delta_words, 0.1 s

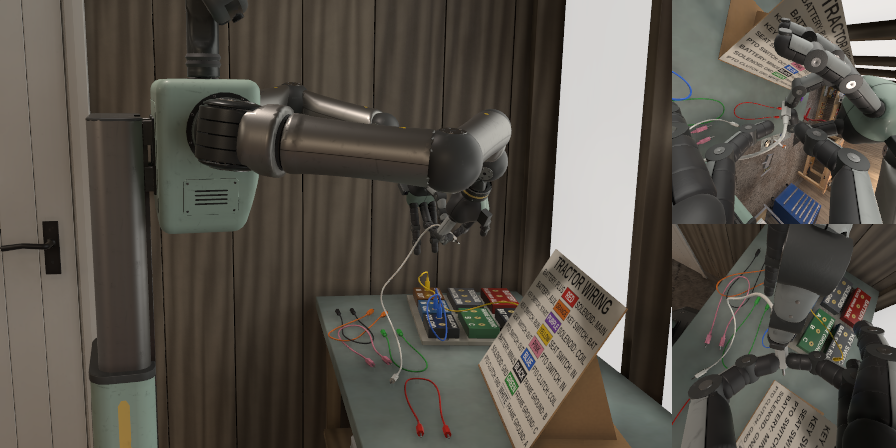R 254 328 1562, -17 77 61, 78 -27 56, 5, tips 0 -14 129, 23 79 145, 0 9 130, -23 78 145. L 231 304 1585, 29 63 -72, 18 -78 -60, 21, tips 0 20 144, 23 -103 129, 0 -18 146, -23 -102 130. Base. Camera 606, 0 19 98, 100 -1 0

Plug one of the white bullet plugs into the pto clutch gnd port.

R right 0 close 5t500504498i500500500m500493496r500501500 L right 9 down 9 near 9 tipnear 1 open 1t500500500i500500500m500500500r500498498 B500500500
